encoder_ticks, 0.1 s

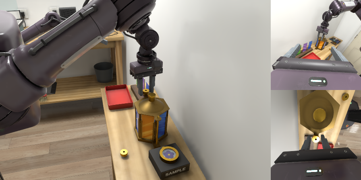R joints 122 8 -123 88 -63 33 -99, 510 -24 1005, 0 0 -100, -100 4 0, 35. L joints -23 56 42 112 -67 45 -125, 428 298 1106, 41 -90 -14, -89 -43 17, 110. Torso joints 725. Base. Camera 148 -655 1449, 38 76 -52, 89 -45 -1
3440,2135,647,3047,1331,2420,921,35,1792,2683,2529,3321,1288,2564,622,110,725,0,0,2048

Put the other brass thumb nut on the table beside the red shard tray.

3399,2149,700,3026,1267,2386,1198,35,1792,2683,2529,3321,1287,2564,622,110,725,0,0,2048
